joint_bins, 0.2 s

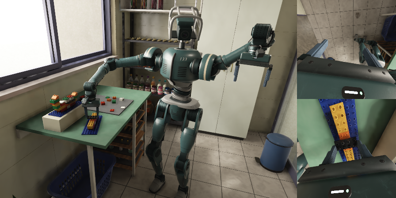R joints 75 57 -93 76 -94 73 -19, 501 -399 70, -1 0 -100, 63 -78 -1, 63. L joints 10 128 -1 93 128 -97 2, 332 479 451, 0 0 -100, 0 -100 0, 110. Torso joints 463. Base. Camera 1275 559 679, -78 -51 -37, -56 83 4

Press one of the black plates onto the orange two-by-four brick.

127 128 128 128 128 127 128 120 128 128 128 128 128 128 128 255 128 128 128 128
